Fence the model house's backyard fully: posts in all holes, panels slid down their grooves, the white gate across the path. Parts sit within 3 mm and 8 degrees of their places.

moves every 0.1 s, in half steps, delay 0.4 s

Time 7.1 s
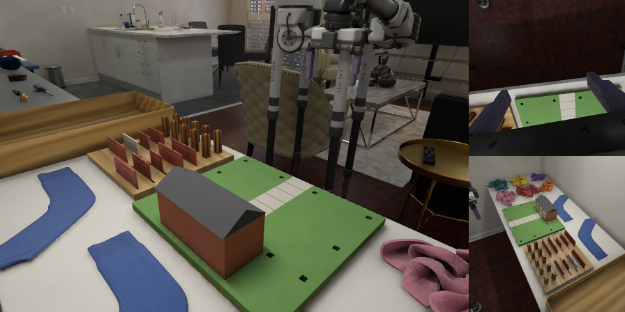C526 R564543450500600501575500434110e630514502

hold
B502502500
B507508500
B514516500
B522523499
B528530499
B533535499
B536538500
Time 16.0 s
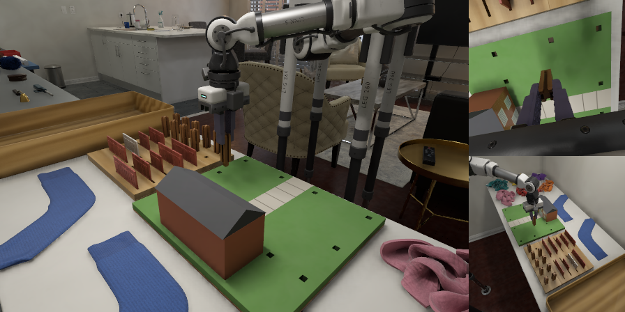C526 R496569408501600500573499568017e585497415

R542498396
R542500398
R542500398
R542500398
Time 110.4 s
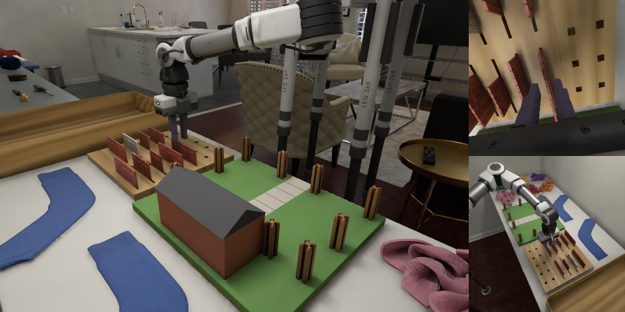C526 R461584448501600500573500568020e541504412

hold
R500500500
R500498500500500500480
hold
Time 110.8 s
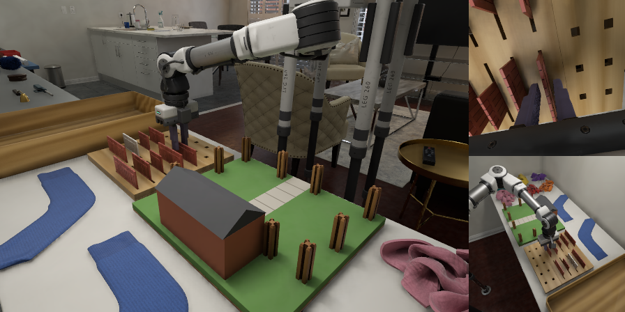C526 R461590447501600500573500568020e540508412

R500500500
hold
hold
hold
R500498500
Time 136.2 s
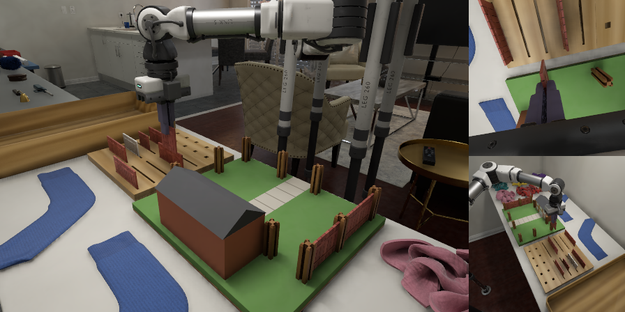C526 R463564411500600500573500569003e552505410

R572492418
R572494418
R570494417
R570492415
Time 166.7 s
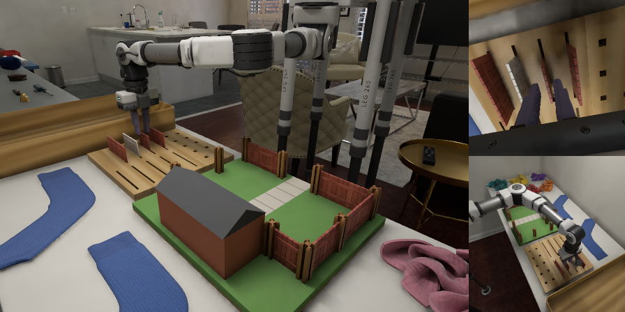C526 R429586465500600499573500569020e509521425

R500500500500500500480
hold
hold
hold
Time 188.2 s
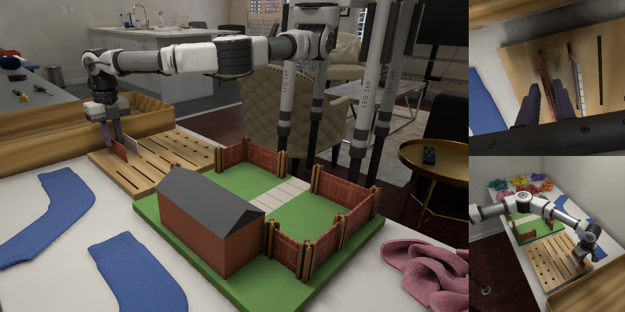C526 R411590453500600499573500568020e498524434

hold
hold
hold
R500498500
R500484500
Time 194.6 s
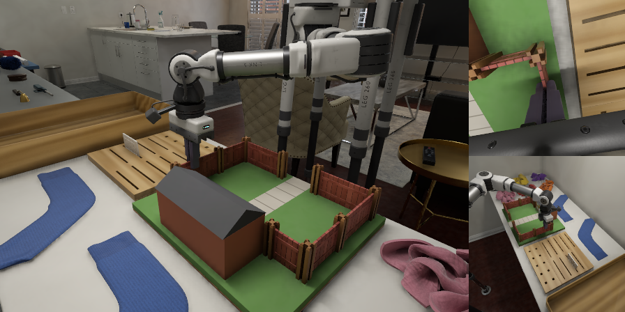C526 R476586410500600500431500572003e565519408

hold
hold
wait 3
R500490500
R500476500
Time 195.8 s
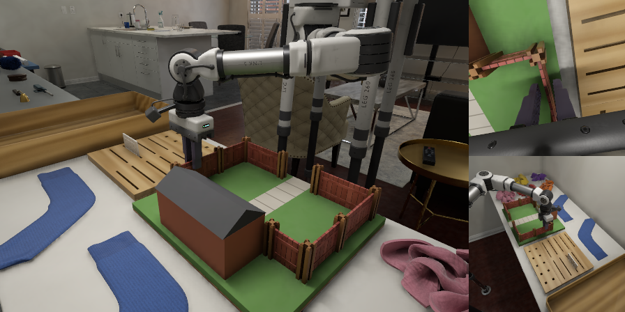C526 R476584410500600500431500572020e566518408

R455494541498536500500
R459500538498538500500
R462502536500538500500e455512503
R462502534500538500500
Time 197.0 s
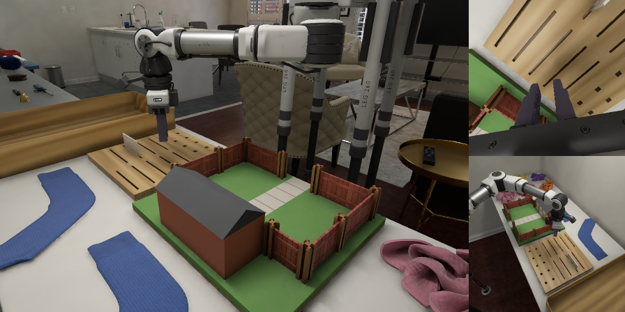C526 R454575429500600500486500599020e541515411

R460502534500538500500
R462502536500538502500
R462502536500538502500
R460502536500538500500
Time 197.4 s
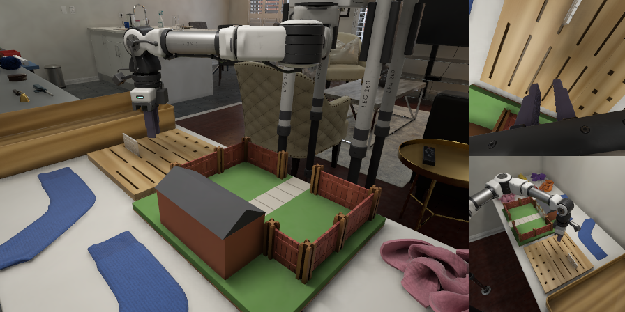C526 R445575437501600500513500599020e532516413

R460502534500538500500
R460502536500538500500
R460502536500538500500
R458508537500532500500
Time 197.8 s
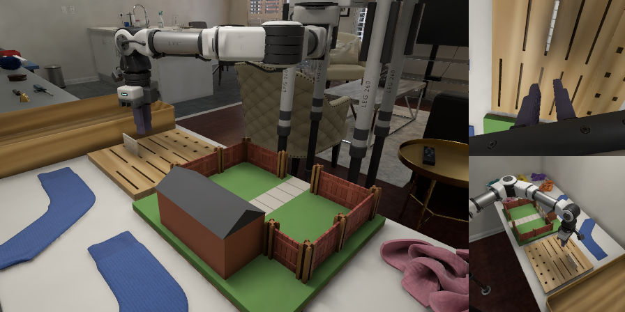C526 R437576444500600500540500592020e523516417

R458516537500524500500
R466520530500516502500
R480520518
R493514505
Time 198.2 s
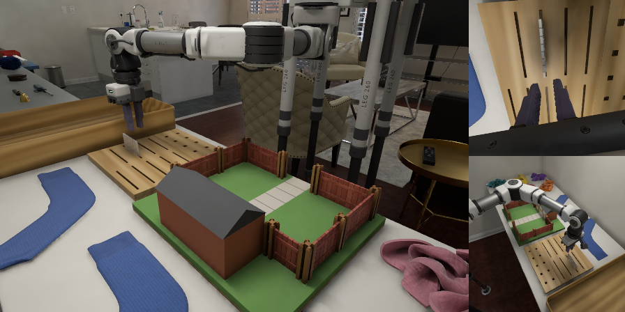C526 R428576451501600500563500577020e513517422

R498508500500500500500
hold
hold
hold
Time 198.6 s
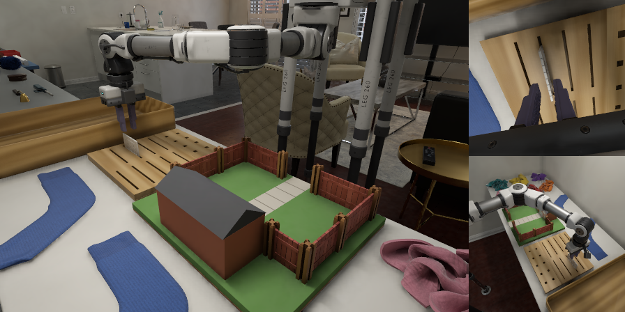C526 R422580457500600499573500569020e506519427

R500512500
R500524500
R500536500
R500538502
R500532502
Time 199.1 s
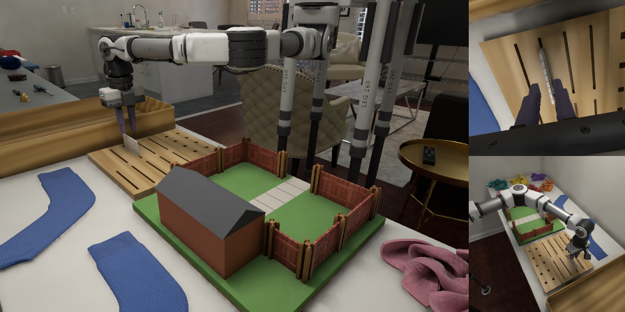C526 R421581457500600499573500568020e506519427

R500522500
hold
R500502500
R500500500500500500480
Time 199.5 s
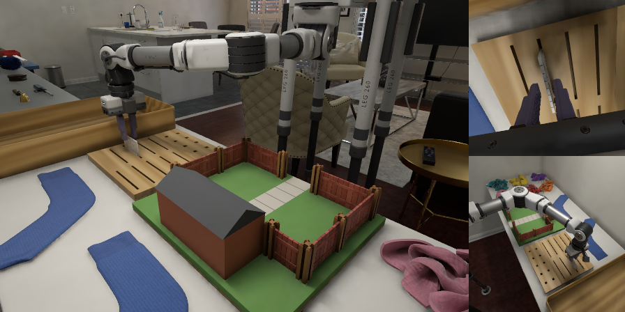C526 R421587457500600499573500569020e506522427

hold
hold
hold
hold
hold
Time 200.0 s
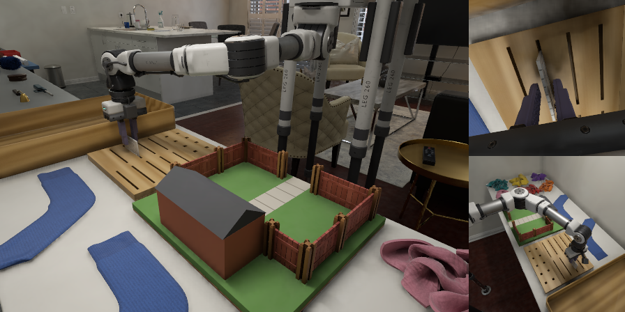C526 R421590457500600499573500569020e506524427

R500496500
R500482500
R502462498
R511436495
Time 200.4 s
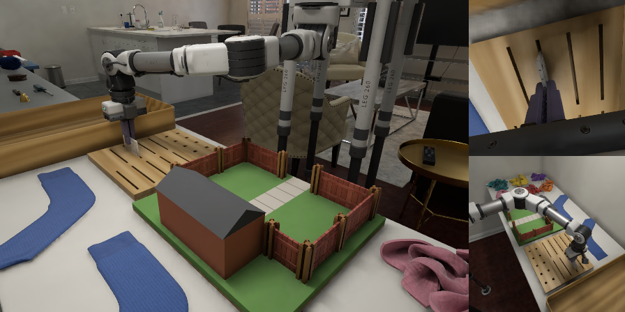C526 R421590457500600499573500569003e506524427

R525420489e522466484
R553420478
R578434467
R595452458
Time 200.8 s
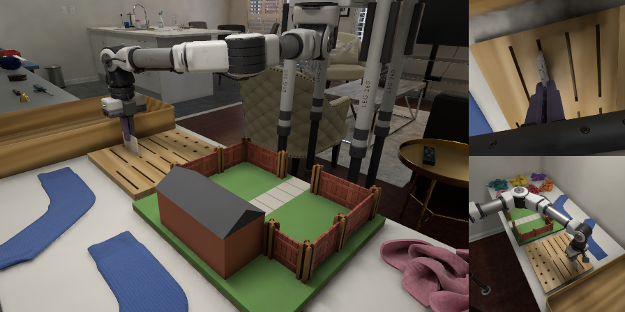C526 R421586457500600499573500568003e506522427

R603466457
R606478456
R608484456
R608490454
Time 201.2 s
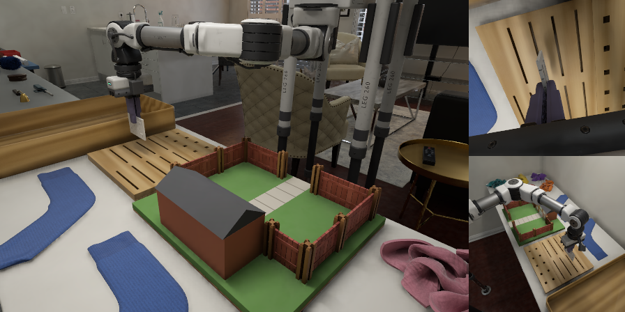C526 R431571453500600499573501569003e516514421

R608494454
R608496454e614506485
R608496456e614510493
R608496456
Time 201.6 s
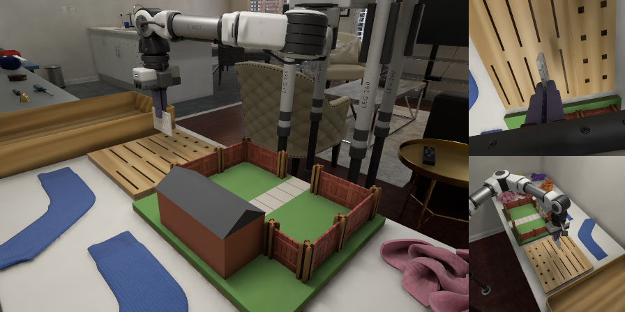C526 R453565444500600499573500569003e537511412

R608498454
R606496454
R606496456
R606496456
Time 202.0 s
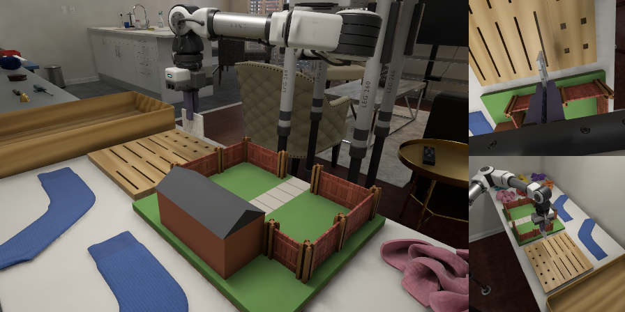C526 R475564435500600500573500568003e561512409

R606496454
R606496454
R606496456
R601496457
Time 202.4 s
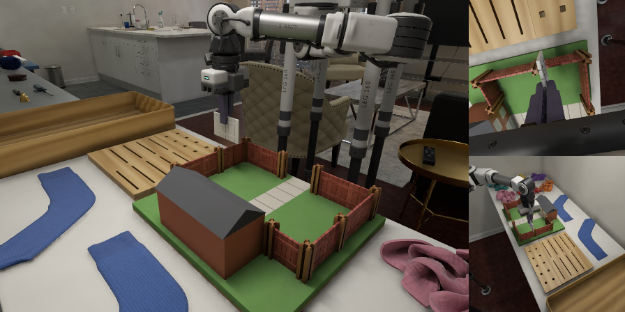C526 R498563426500600500573500568003e587513412

R595498458e576518555
R580506465
R561514473
R536518484
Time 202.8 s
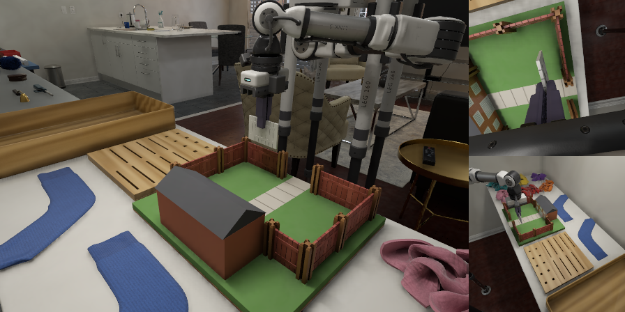C526 R520562416500600500573500568003e609515422

R517518492
R504512496
R500506500
hold
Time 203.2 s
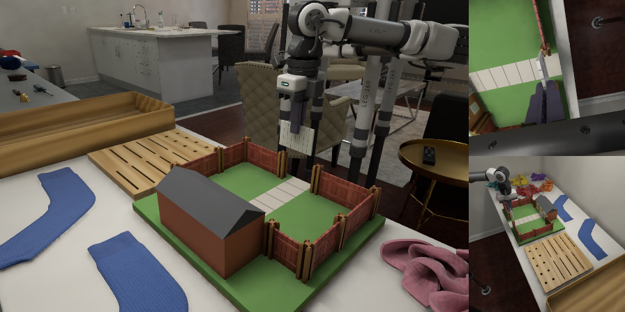C526 R537563409500600501573500568003e623519433

hold
hold
R500502500
R500506500
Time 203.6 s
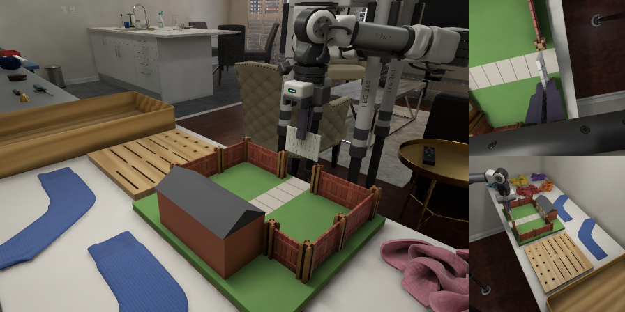C526 R540566408501600500573499568003e625520434

R500510500
R500510500
R500510500
R500510502
R500512502
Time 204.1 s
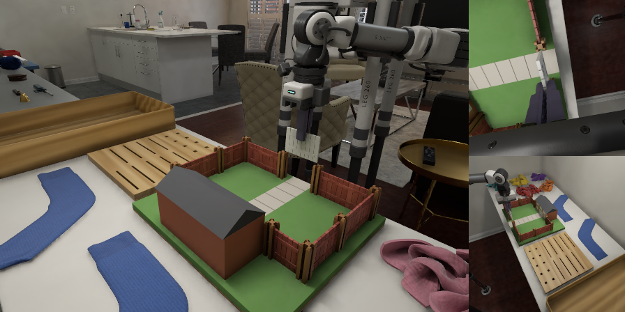C526 R540567408501600500573499568003e625521434

R500510500
R500506500
hold
hold
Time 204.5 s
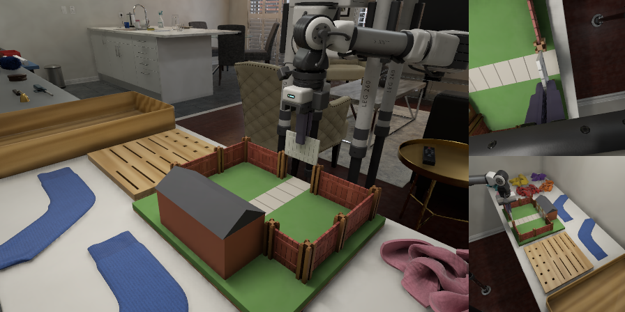C526 R540569409501600500573499568003e625522434

hold
R500514500
R500528500
R500542500
R500548500
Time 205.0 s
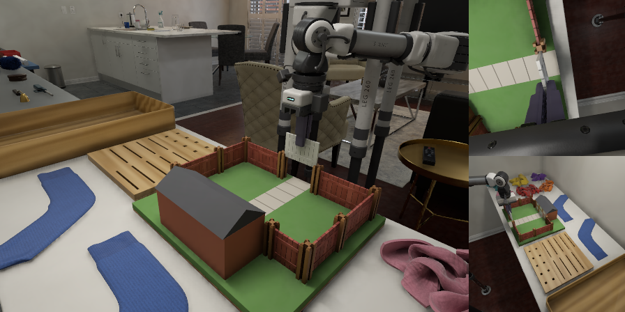C526 R540570409501600500573499568003e625523434

R500550500
R500546500
R500536498
R500524500
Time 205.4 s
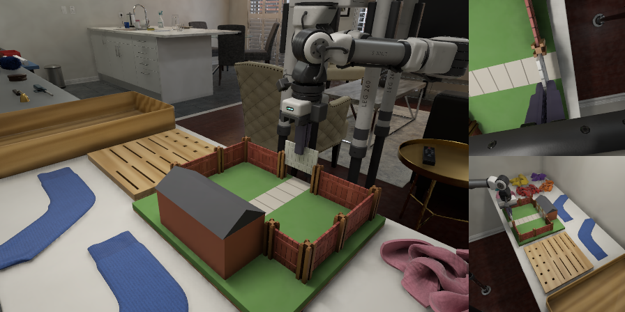C526 R540577408501600501573499568003e625525435

hold
R500502500
hold
hold
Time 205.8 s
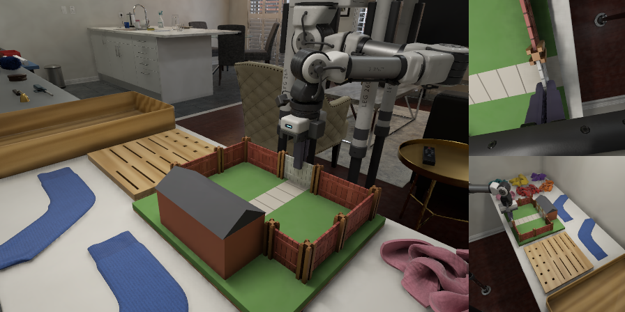C526 R540586408501600500573499568003e625529435

R500500500500498500517
hold
R500500500500500500500
hold
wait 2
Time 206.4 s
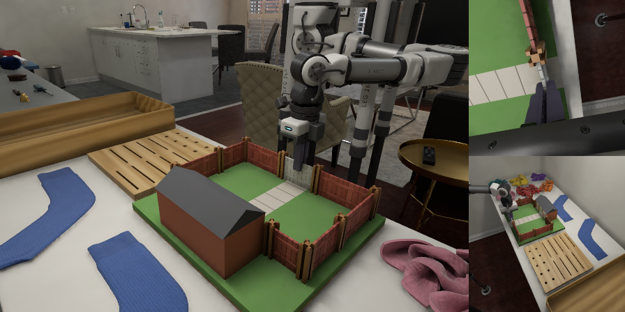C526 R540586408501600500573499569003e625530435

R500492500
R500478500
R500452500
R502426502e496470496
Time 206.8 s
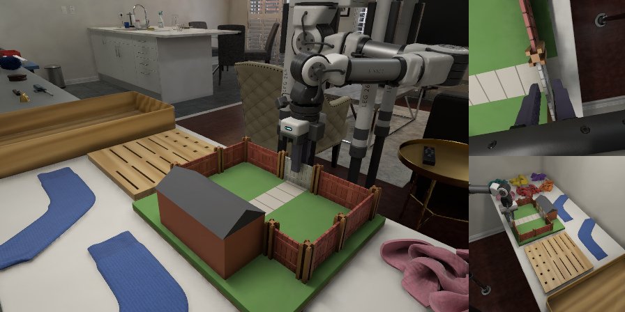C526 R540586408501600500573499569020e625530435

R507410513
R513406532
R518416550500500498540e522438523
R525436567e530440536
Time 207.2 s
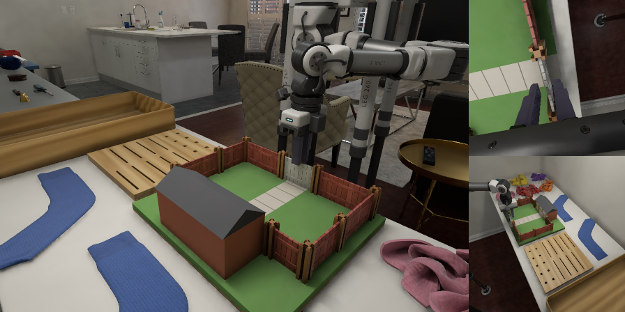C526 R540579408501600500573499569020e625527435

R526454571e535432548
R523468565e533444548
R518480550
R511488531
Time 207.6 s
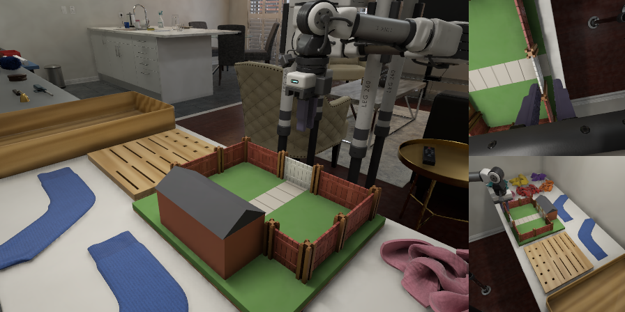C526 R542561416501600500573499569020e628518437

R506494517
hold
R502500502
hold
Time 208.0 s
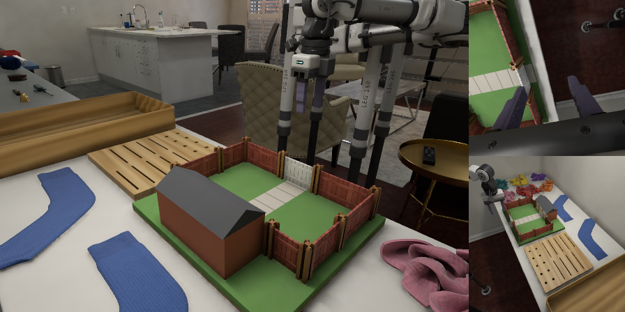C526 R546555427501600500573499569060e633507446

hold
hold
hold
hold
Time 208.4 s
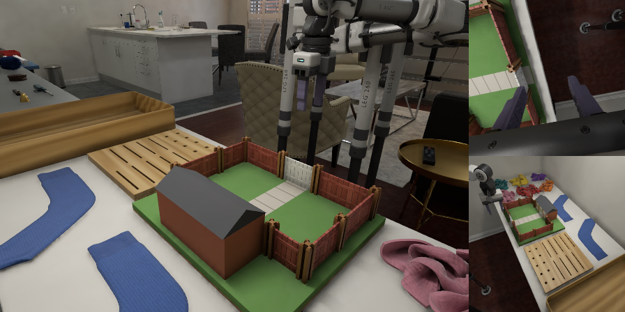C526 R547554430501600500573499569060e634507447

hold
hold
hold
hold
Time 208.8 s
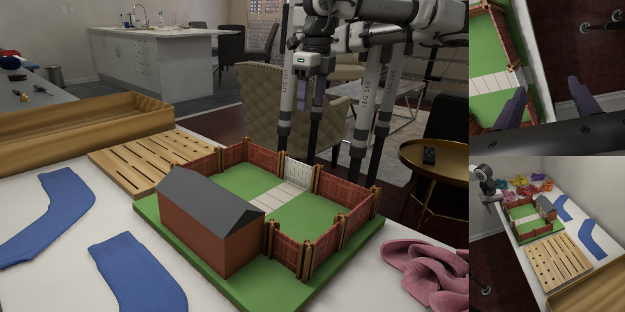C526 R547554430501600500573499569060e634507447

hold
hold
hold
hold
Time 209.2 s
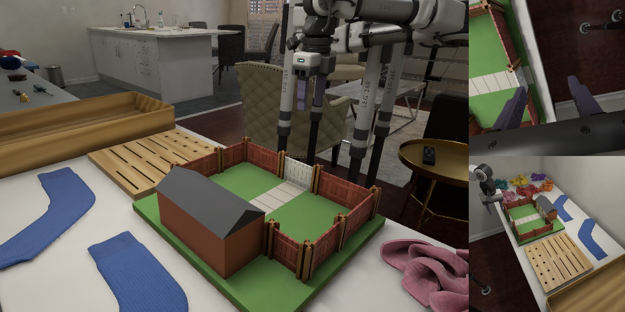C526 R547554430501600500573499569060e634507447

done
